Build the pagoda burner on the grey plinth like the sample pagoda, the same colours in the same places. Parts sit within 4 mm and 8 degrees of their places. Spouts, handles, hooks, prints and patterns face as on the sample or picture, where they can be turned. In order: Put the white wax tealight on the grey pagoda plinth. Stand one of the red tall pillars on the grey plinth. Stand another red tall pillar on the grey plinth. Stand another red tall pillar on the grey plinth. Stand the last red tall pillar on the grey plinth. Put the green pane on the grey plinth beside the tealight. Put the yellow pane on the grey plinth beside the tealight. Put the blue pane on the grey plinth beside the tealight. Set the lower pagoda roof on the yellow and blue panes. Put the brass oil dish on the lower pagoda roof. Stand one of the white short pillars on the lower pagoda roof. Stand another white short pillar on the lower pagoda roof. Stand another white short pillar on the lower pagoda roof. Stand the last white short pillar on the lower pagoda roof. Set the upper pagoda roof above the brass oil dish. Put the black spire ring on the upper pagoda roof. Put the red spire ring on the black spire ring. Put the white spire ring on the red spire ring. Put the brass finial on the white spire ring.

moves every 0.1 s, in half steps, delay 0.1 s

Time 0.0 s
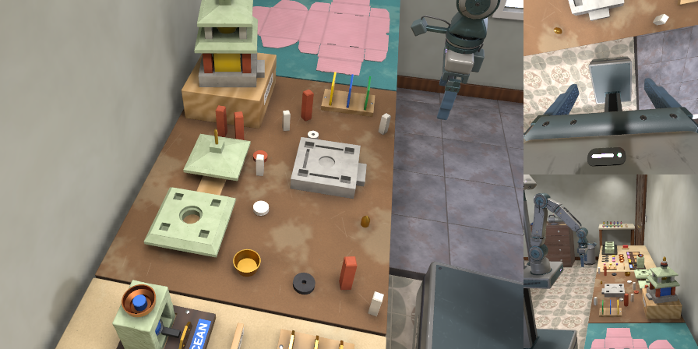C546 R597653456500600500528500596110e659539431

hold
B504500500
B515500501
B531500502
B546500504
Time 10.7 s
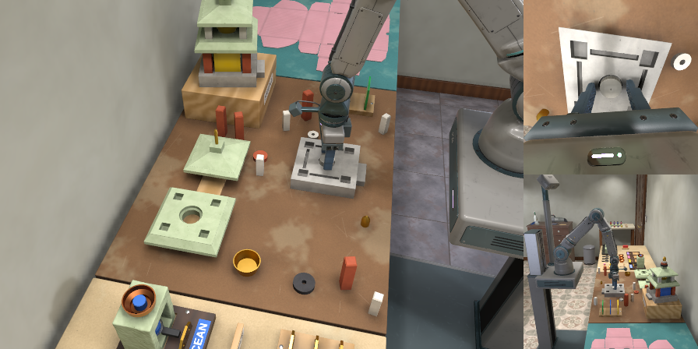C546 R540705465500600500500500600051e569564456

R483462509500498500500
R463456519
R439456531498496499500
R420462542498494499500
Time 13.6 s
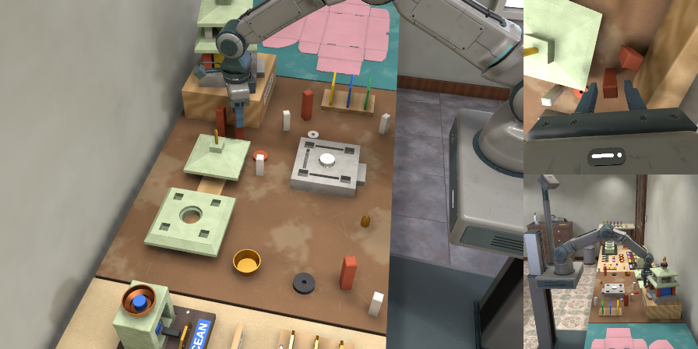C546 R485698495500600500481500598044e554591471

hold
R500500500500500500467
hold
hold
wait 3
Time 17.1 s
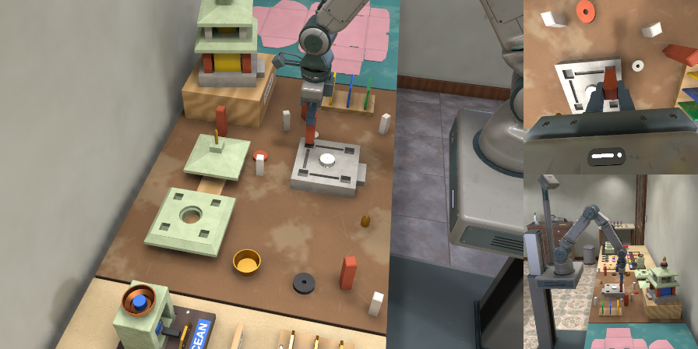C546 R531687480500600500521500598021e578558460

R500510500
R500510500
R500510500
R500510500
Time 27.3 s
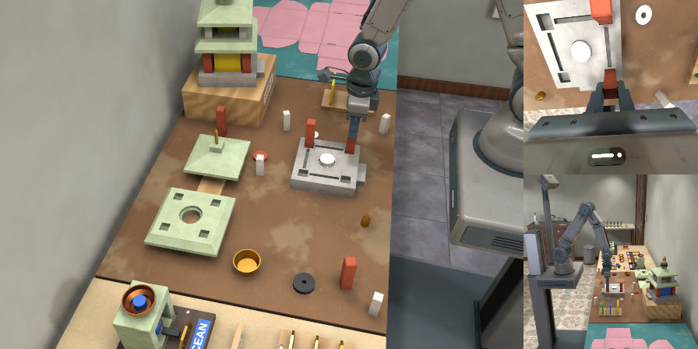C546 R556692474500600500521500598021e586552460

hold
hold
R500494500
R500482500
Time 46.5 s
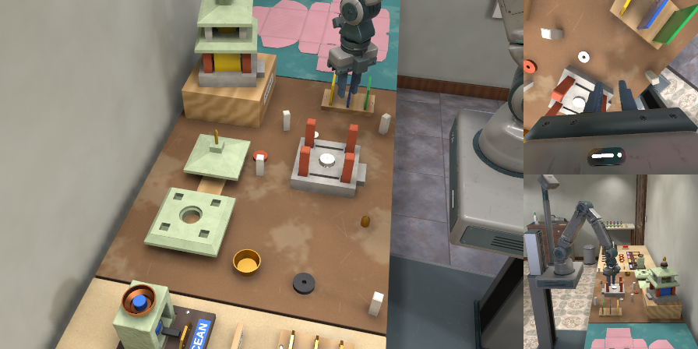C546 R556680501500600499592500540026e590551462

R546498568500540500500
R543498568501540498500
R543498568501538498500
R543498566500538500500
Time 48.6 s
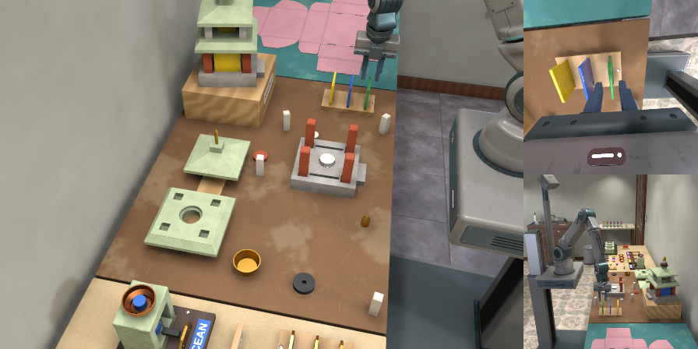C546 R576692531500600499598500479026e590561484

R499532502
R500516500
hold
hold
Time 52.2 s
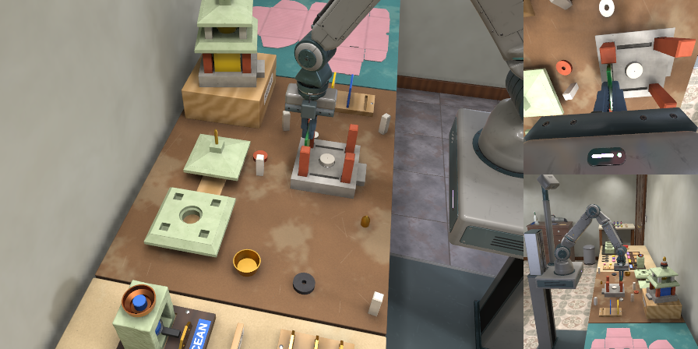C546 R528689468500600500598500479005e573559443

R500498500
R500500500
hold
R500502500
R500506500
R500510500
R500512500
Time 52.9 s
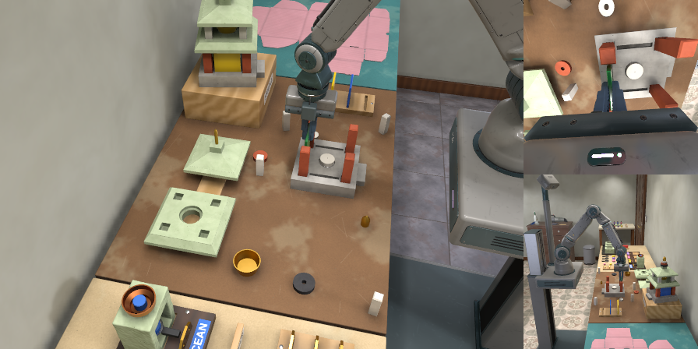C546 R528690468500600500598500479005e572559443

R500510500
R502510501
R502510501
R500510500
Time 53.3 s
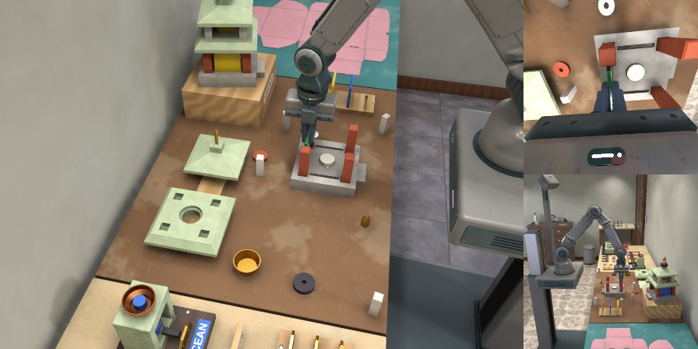C546 R528692468500600500598500479005e571561444

R500508500
R500510500
R500508500
hold
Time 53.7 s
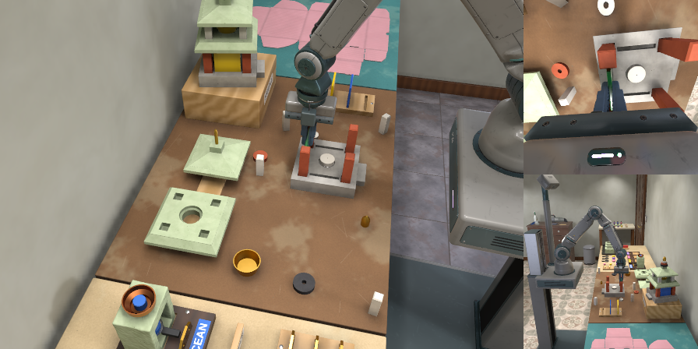C546 R528694468500600500598500479005e569562444

hold
hold
hold
R500500500500500500510
R500500500500500500505
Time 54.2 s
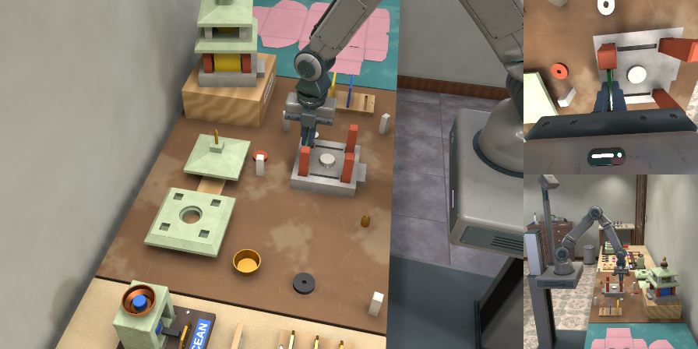C546 R528694468500600500598500479005e569562445

hold
hold
R500492500
R500480500
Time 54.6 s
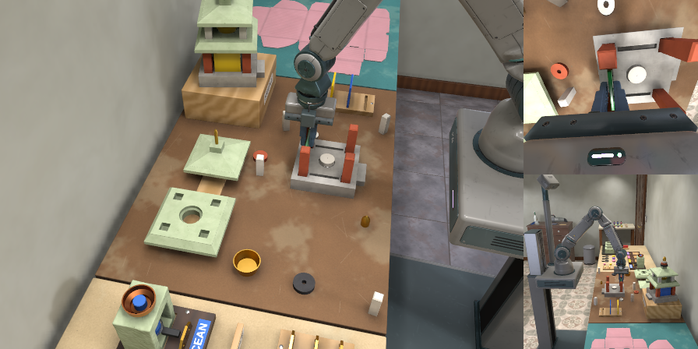C546 R528694468500600500598500479010e569562444

R502458507
R508436519
R518434546
R528454579
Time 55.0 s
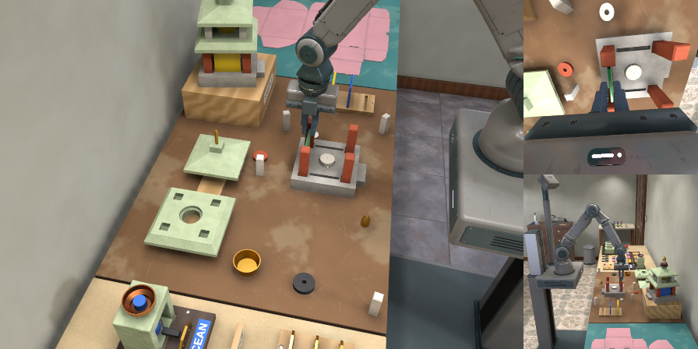C546 R529685470500600500598500479010e574558444

R534480607500500500516
R537494616
R540498616
R540498616
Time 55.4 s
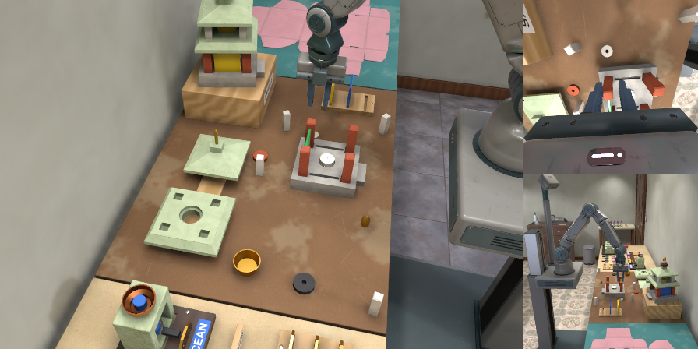C546 R536681491500600500598500479026e579555452

R539498618
R540498616
R538498615
R538498615
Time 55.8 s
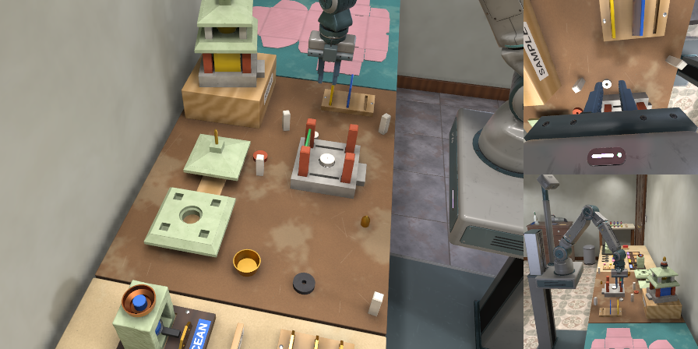C546 R544680515500600500598500479026e581557465

R534508607
R530526589
R521538559
R509540527
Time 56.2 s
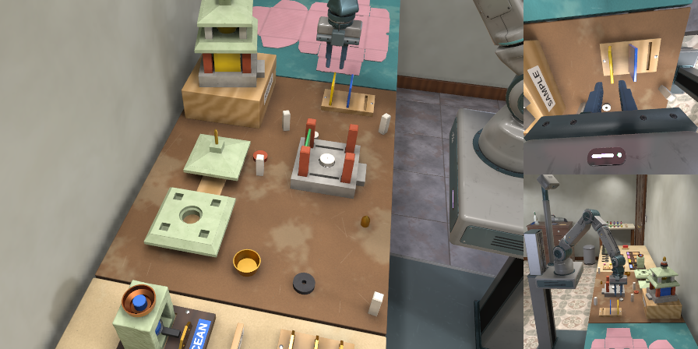C546 R552683534500600499598500479026e582563478

R502528507
R500514500
hold
hold
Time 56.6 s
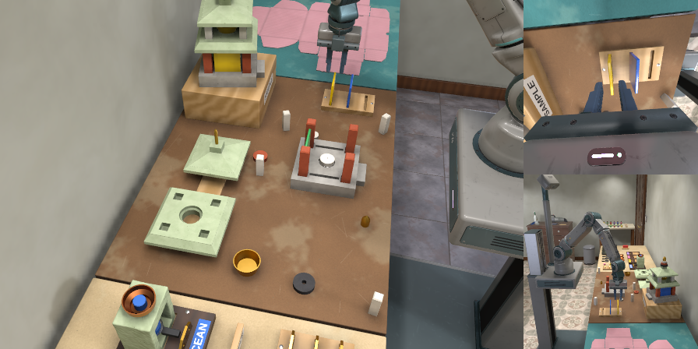C546 R552688536500600500598500479026e580567482

hold
R500510500
R500522500
R500540500
R500548500
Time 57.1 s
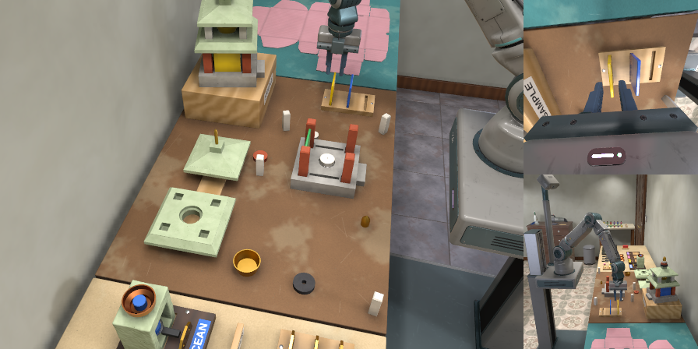C546 R552691536500600500598500479026e580568483

R500546500
R500532500
R500516500
hold
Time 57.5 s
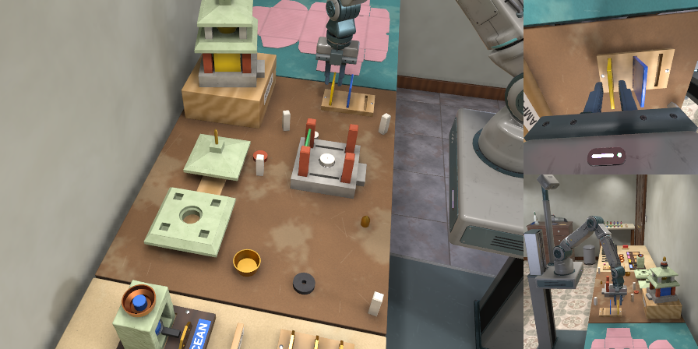C546 R552699536500600500598500479026e577573486

hold
R500500500500500500475
hold
hold
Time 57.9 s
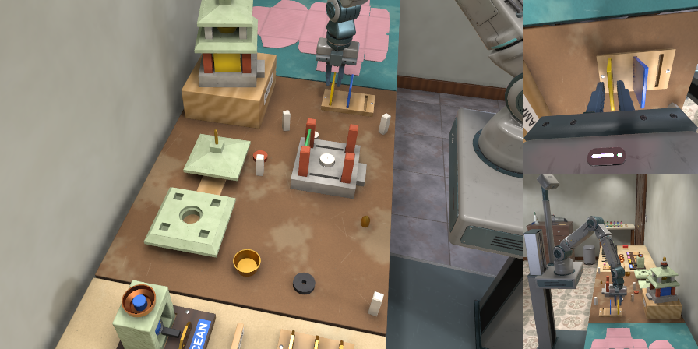C546 R552699536500600500598500479007e577573486

hold
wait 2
R500486500
R500472497
R499452492
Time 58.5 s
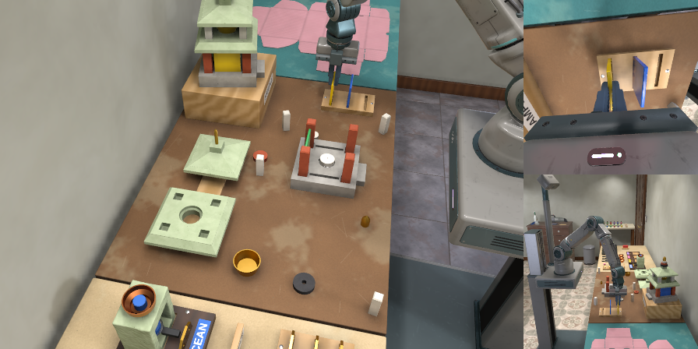C546 R552698537500600500598500479005e577573486

R498442483
R497448478500492500500
R496466472500484500500
R493476460498474499500
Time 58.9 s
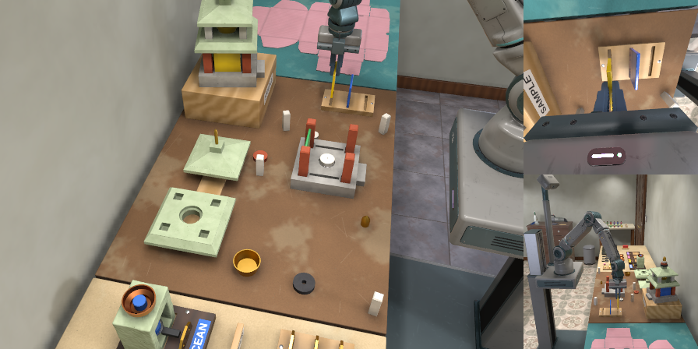C546 R552688533500600500598500482005e580566481

R491476446500466497500
R490472434500462500500
R489472429500460500500
R489470426500460500500
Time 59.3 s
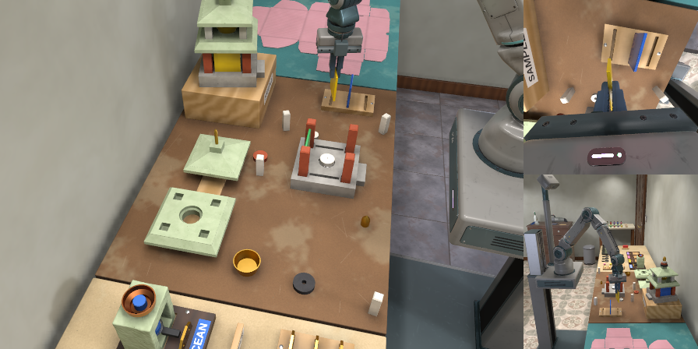C546 R550683522500600500600500506005e583560474

R487470425500460500500
R490470424500460500500
R490472424498460499500
R489472426498462499500
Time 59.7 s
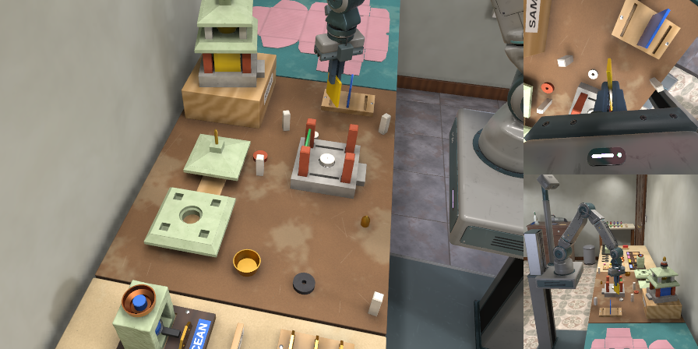C546 R547677507500600501594500534005e587554466

R487470425498462499500
R487470425500460500500
R490470424500460500500
R489470426500460500500
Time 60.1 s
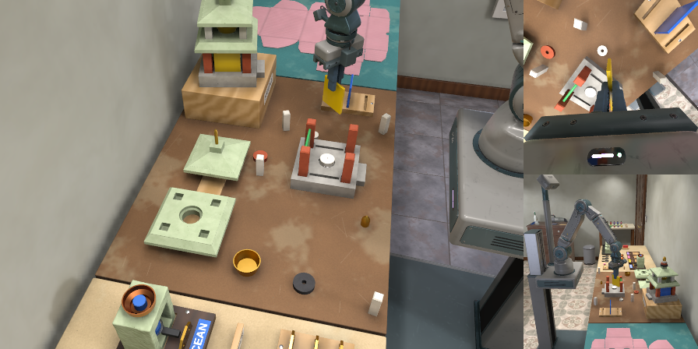C546 R544671491501600500581499558005e592549458

R489470426498460499500
R489470426498460499500
R487470425500460500500
R490472424500460500500
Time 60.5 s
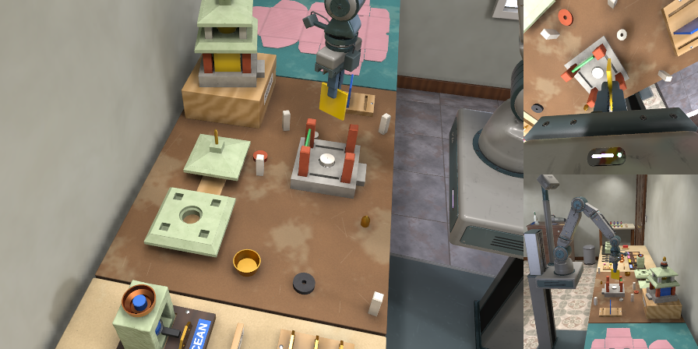C546 R542665476501600500562499579005e597545451

R489472429500460500500
R490480437497462500500
R492488448498462499500
R493498460500466500500
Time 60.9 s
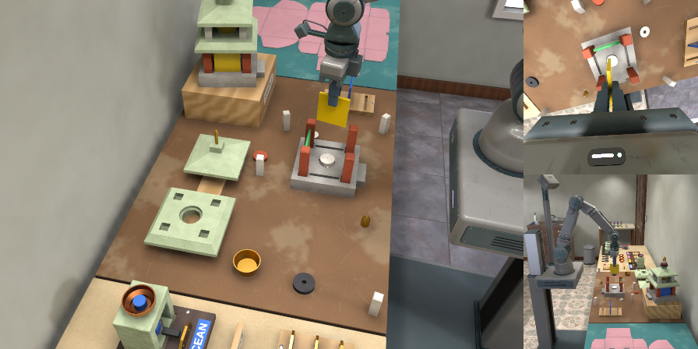C546 R540660463501600500538499593005e602543446

R494506465500472500500
R494526465499484502500
R495548464
R496574472500498500500
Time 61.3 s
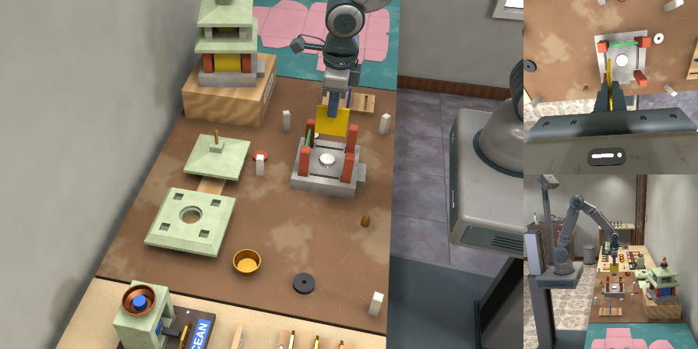C546 R538663455500600500521500598005e600543445

R498592486
R500598497
R500590500
R500566500
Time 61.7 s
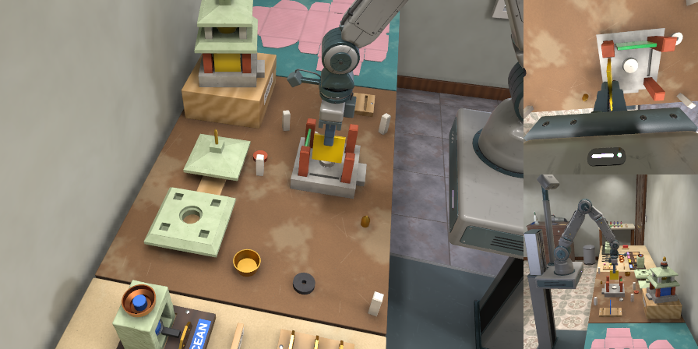C546 R538681452501600500521500598005e588549446

R500542500
R500520500
hold
hold
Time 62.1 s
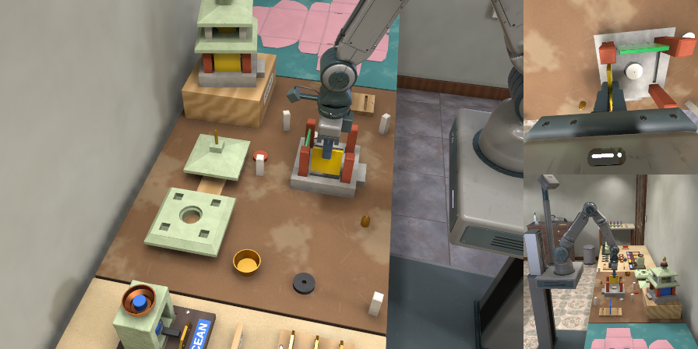C546 R538689452500600500521500598005e580554447

hold
R502502501
R500506500
R500510500
R500510500
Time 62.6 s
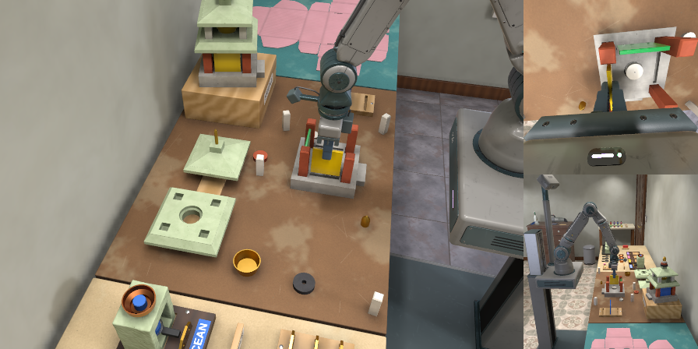C546 R538690452500600500521500598005e579554447

R500510500
R500510500
R500510500
R500508500
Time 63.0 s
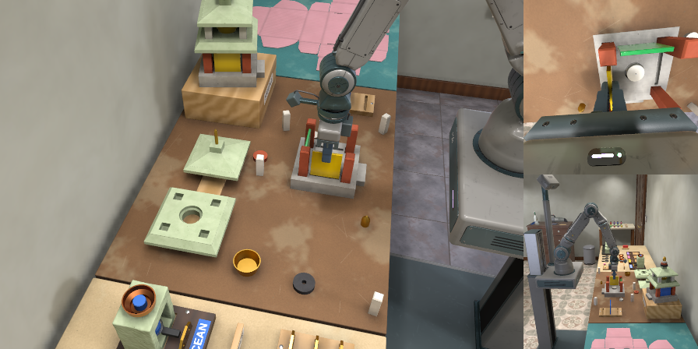C546 R538692452500600500521500598005e577555448

R502508501
R502510501
R500508500
R500504500
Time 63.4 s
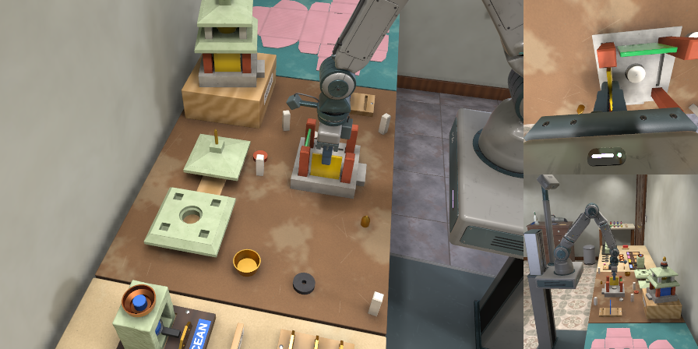C546 R538694452500600500521500598005e576557448

hold
hold
R500500500500500500510
R500500500500500500505
hold
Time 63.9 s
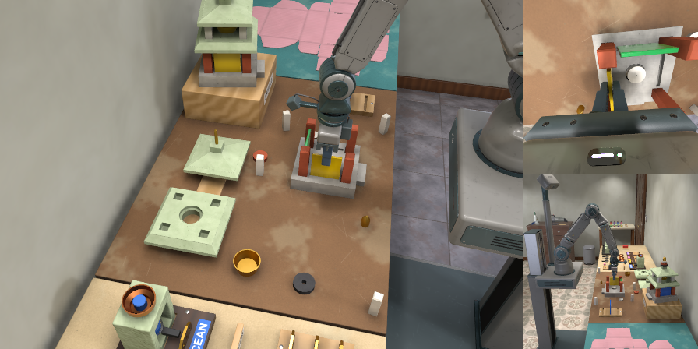C546 R538694452500600500521500598015e576557448

hold
R500492500
R500480500
R500454503
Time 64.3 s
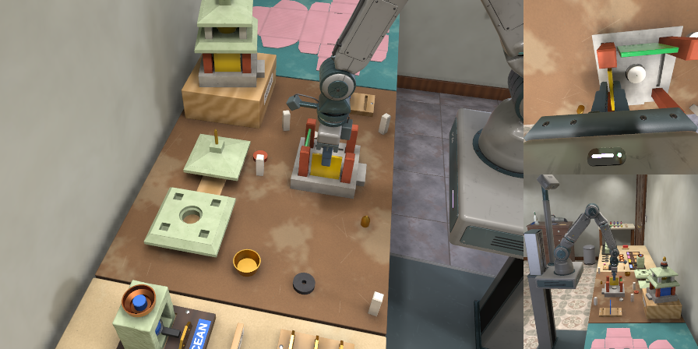C546 R538694452500600500521500598010e576557448

R501426506
R503414515
R511422528
R512446537498508499516
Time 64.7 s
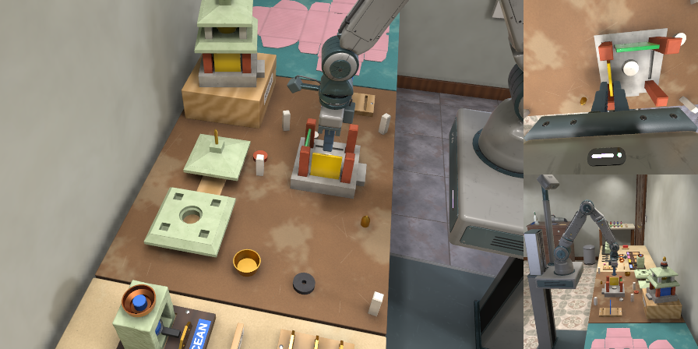C546 R538681454500600500521500598010e586550447

R511470536498520499500
R511488536500532500500
R513496543501538498500
R518500556500540500500
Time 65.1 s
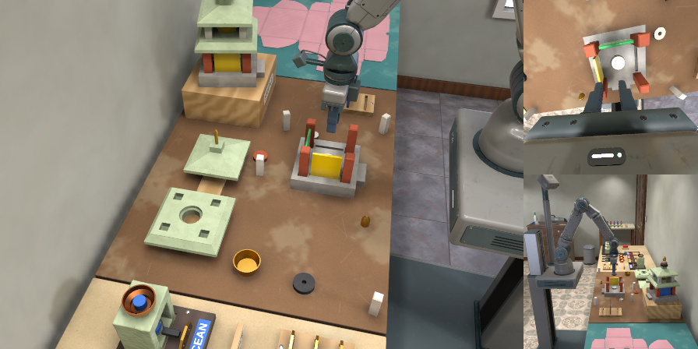C546 R541674461500600500533500595026e593546448

R521504569500542500500
R523506575500542500500
R523506578501542498500
R525508577500542500500
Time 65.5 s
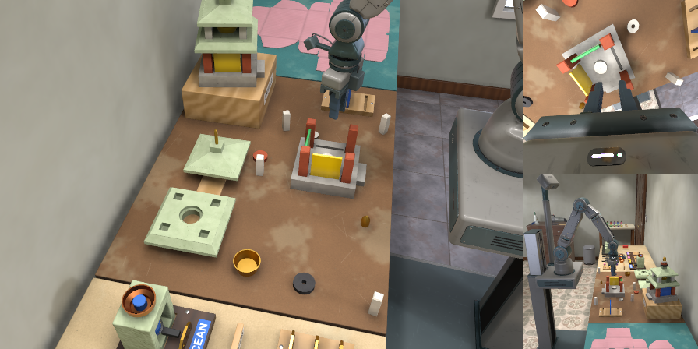C546 R545674473501600500559500581026e594546452

R525508577502542501500
R525506577502542501500
R523506575501542498500e499508534
R523506575500542500500e498510536
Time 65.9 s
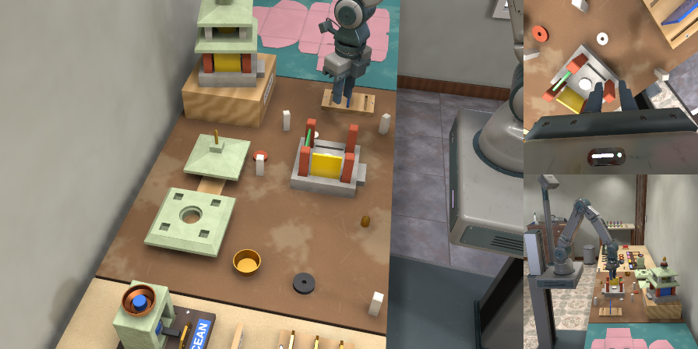C546 R550676489500600500580500560026e593548457

R525506577500542500500
R525506577500542500500
R523508575500540500500
R522508577500540500500
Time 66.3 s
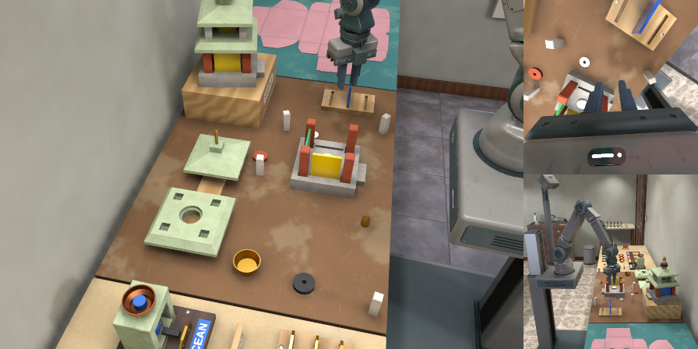C546 R555677504500600499594500534026e593550464

R525506577501542498500
R525506577503542500500
R524506574502542501500
R520506563500538500500
